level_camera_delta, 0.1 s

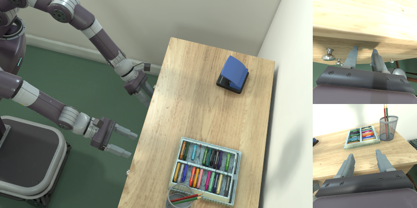R -5 1227 627, 92 30 -26, -27 0 -96, 60. L 70 1383 913, 63 66 -41, -41 -16 -90, 40. Camera 1490, 6 84 54, 100 -7 0

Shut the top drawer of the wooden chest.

R501501500 L481495505502503505501
